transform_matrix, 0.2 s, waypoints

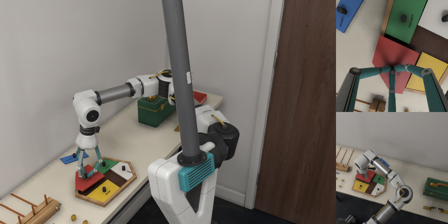R 527 67 851, 9 12 -99, -99 6 -8, 9, tips 0 -9 199, 10 6 199, -9 5 199. Base. Camera -560 722 1861, 60 -62 -51, -72 -69 0
matrix: -0.051 -0.995 0.086 0.527 -0.991 0.062 0.119 0.067 -0.124 -0.079 -0.989 0.851; gripper: 0.009; thumb: 0.000 -0.009 0.199; index: 0.010 0.006 0.199; middle: -0.009 0.005 0.199
base: 0.000 0.000 0.000

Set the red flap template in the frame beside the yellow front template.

matrix: -0.056 -0.995 0.079 0.519 -0.991 0.065 0.115 0.062 -0.119 -0.072 -0.990 0.844; gripper: 0.000; thumb: 0.000 0.002 0.195; index: -0.007 -0.004 0.192; middle: 0.006 -0.004 0.192
